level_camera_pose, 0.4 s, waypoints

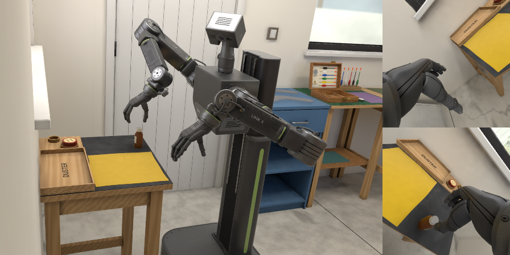R -173 521 1478, -1 100 0, -93 -1 -36, 52, tips 12 7 105, 18 72 105, 3 72 105, -10 72 103, -23 74 92. L 37 485 1094, 0 100 0, 93 0 36, 81, tips 13 10 103, 18 -89 104, 3 -90 105, -11 -90 102, -24 -88 86. Base. Camera 642, 3 34 94, 100 -9 0
R457630619499600500407499464052t500500500i500500500m500500500r500500500l500500500 L509621524500600500593500536081t500500500i500500500m500500500r500500500l500500500 B500500500

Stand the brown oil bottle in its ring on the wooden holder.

R459631620500600500407500464052t499500500m500501500
